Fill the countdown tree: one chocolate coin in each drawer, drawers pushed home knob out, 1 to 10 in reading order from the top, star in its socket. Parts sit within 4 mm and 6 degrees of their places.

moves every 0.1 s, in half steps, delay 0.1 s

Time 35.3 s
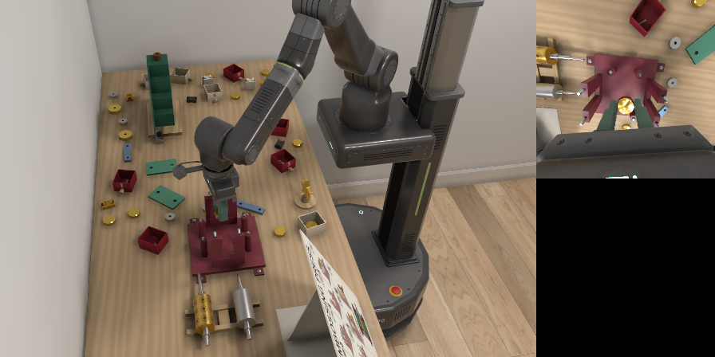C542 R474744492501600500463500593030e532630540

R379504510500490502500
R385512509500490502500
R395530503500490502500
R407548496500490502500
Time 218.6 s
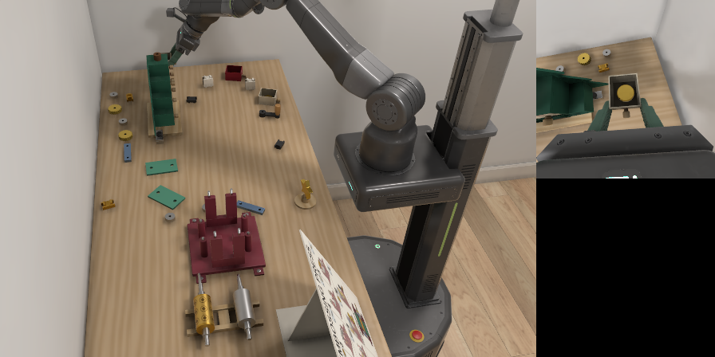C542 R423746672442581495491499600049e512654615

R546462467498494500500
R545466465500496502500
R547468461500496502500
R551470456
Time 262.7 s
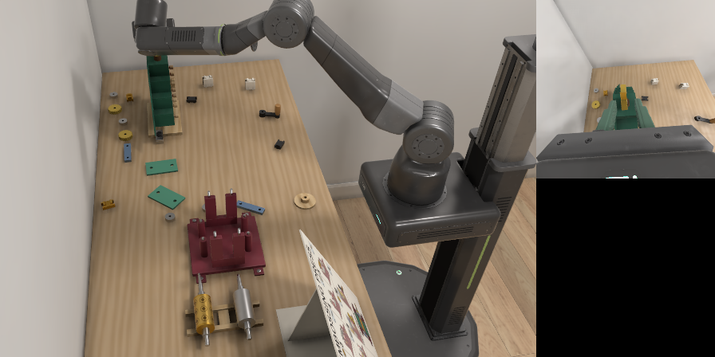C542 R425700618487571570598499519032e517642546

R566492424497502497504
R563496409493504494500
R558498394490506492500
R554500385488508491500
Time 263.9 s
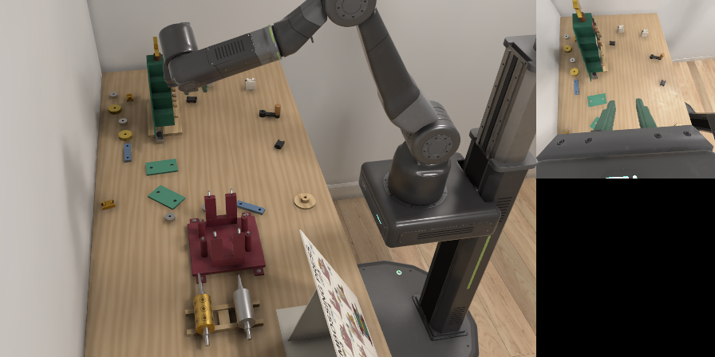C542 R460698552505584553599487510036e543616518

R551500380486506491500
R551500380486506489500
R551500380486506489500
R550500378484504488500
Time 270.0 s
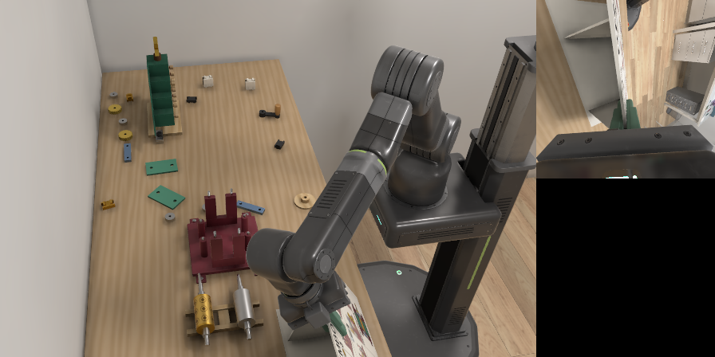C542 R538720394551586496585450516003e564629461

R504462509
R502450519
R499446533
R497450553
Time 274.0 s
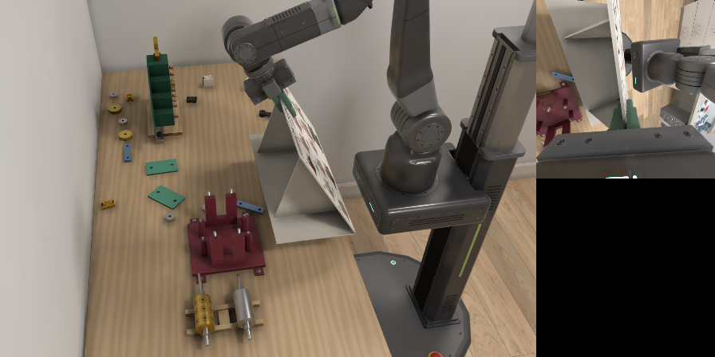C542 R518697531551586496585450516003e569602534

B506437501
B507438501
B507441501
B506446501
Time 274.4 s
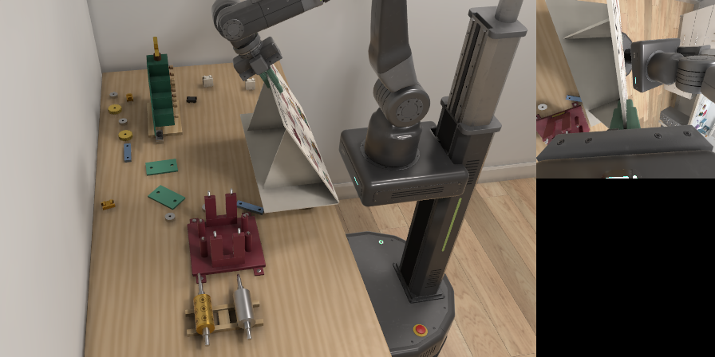C542 R511697557551586496585450516003e561602560

B505453501
B504463501
B502475501
B501488500
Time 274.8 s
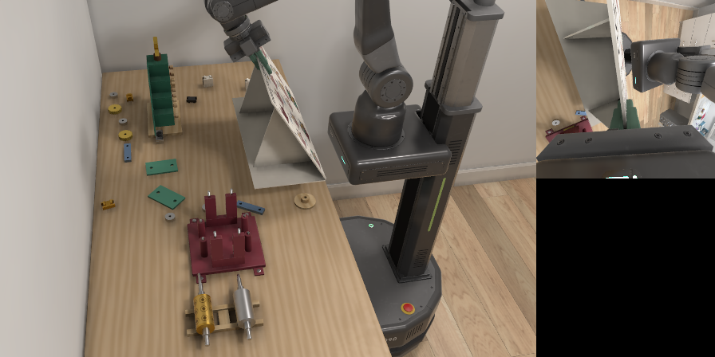C542 R504697577551586496585450517003e555602579

hold
hold
hold
hold
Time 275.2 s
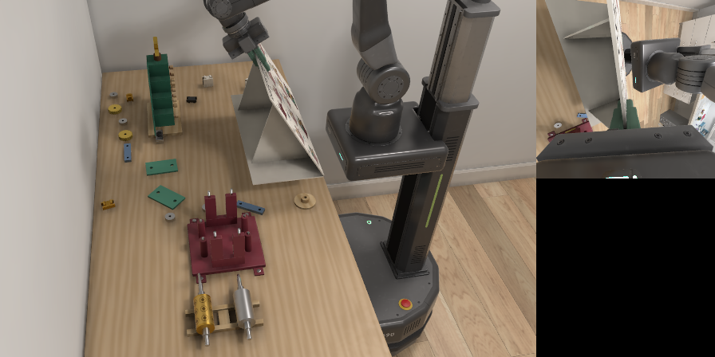C542 R504697579551586496585450516003e555602582

hold
hold
R495498505
R487498512
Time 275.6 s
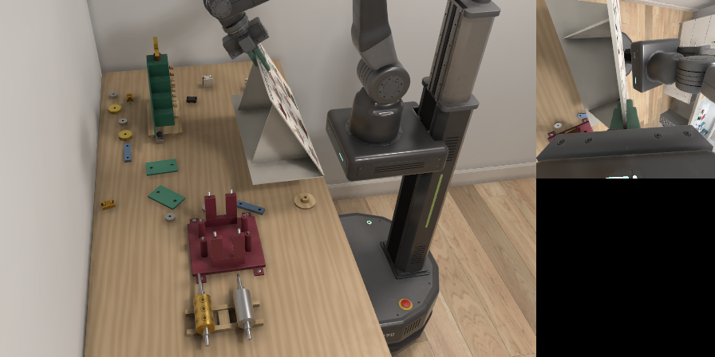C542 R503697579551586496585450516003e555602582

R471498522
R455498529
R438502531500502500500
R428506527
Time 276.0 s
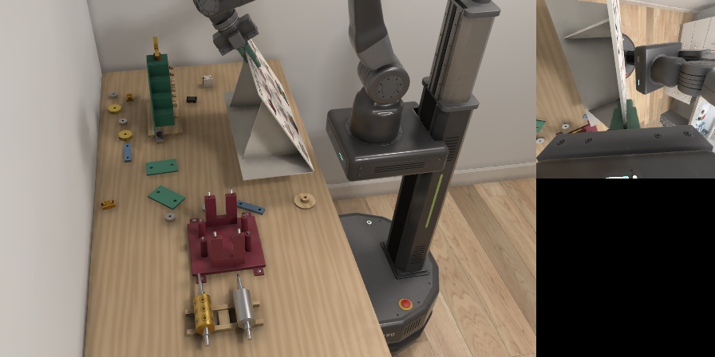C542 R495697584551586496585450516003e549604583

R424508520
R424510512
R429516507
R438522505
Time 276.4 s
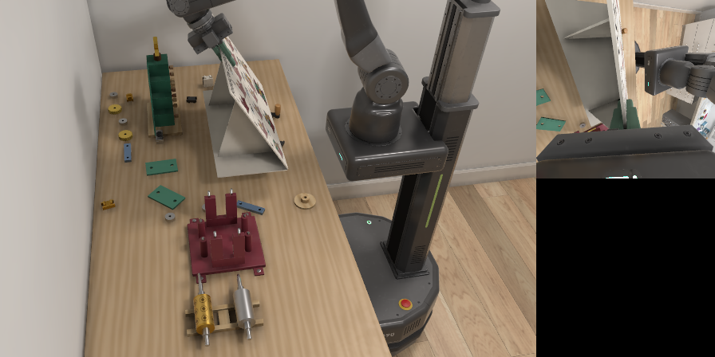C542 R478700588551586496585450516003e534610583

R454530504
R471538502
R485544501
R494548501
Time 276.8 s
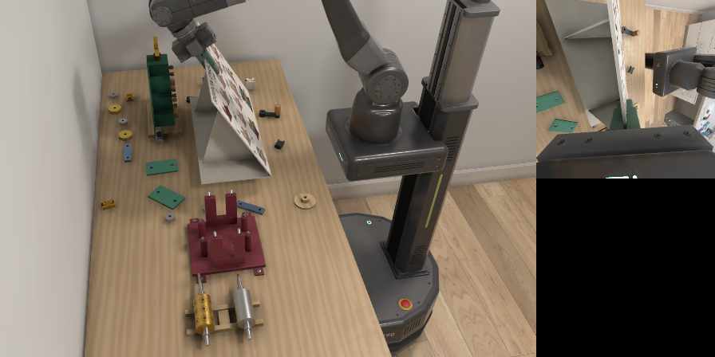C542 R469708589551586496585450516003e523616583

R498546502
R498540502
R500526500
R502516500
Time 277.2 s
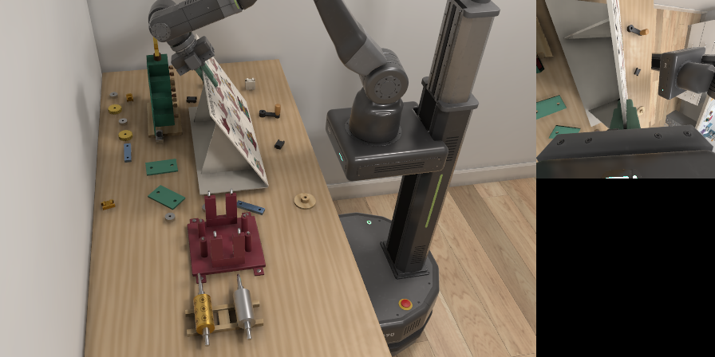C542 R468718589551586496585450516003e518620582

R502508498
R502504498500500500533
hold
R502498500
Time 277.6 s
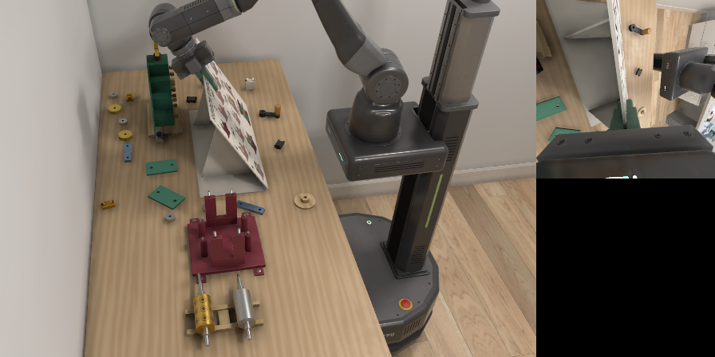C542 R468720589551586496585450516003e517621582

hold
hold
hold
hold
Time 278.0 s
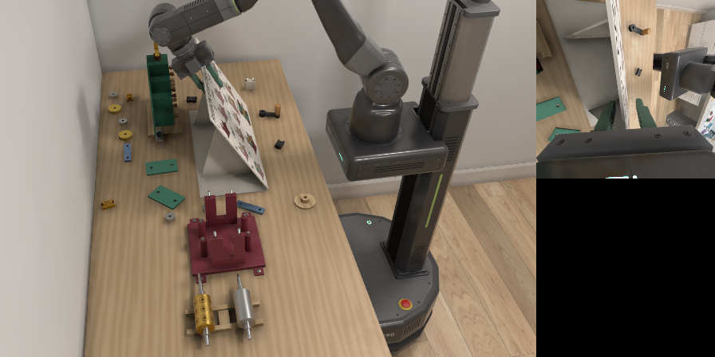C542 R468720589551586496585450516036e517621582

hold
hold
hold
R503498497
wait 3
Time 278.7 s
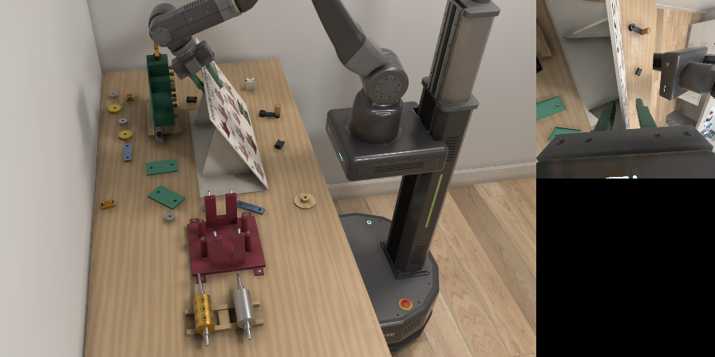C542 R468720588551586496585450516036e517621582

R498492500
R492482498
R482462500
R473446502
R472434504499500506500
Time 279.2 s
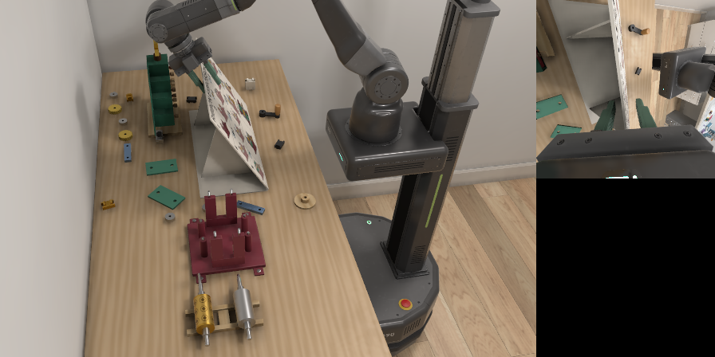C542 R465716588551586496585450516036e517621582

R485432505499502512500
R514432509499504524500
R544440512499504534500
R575452514501504541500
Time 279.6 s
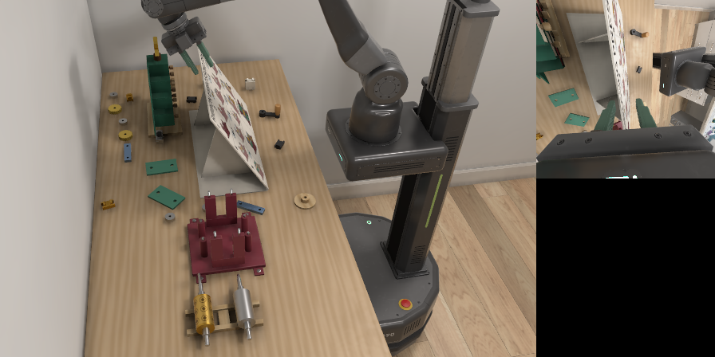C542 R462702589543590494590459515036e524616584

R591466516505504544500
R597476517507502541500
R591484516509502535500
R565490510507500524500
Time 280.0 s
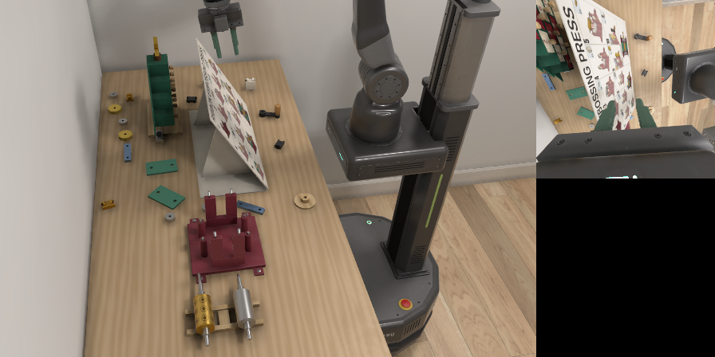C542 R480694593512599496599488512036e558601586

R539494507505500513500
R516498503503500505500
R504498501
R500500500500500500500
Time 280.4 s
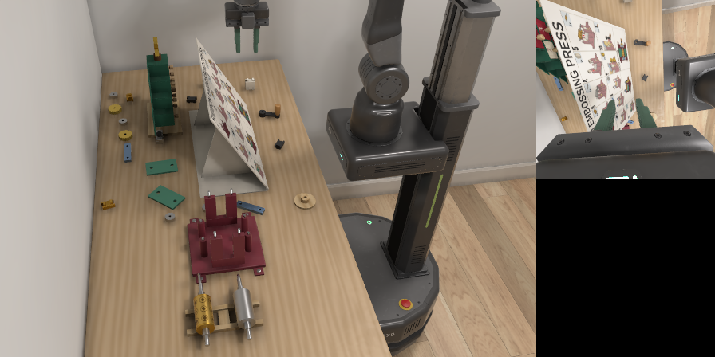C542 R490692595500600500599500512036e575598588

hold
hold
hold
hold
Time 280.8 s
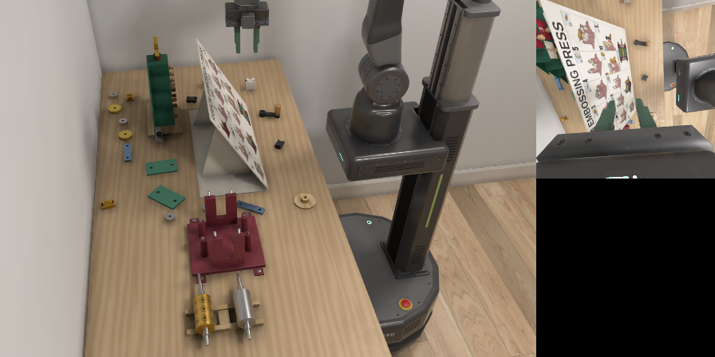C542 R490692595500600500599500512036e575598588

hold
hold
hold
hold
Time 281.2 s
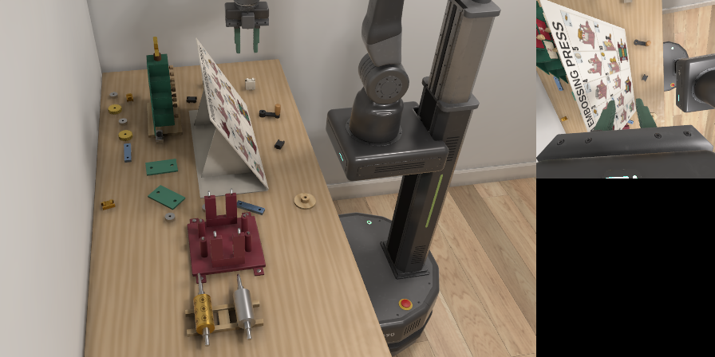C542 R490692595500600500599500512036e575598588

done
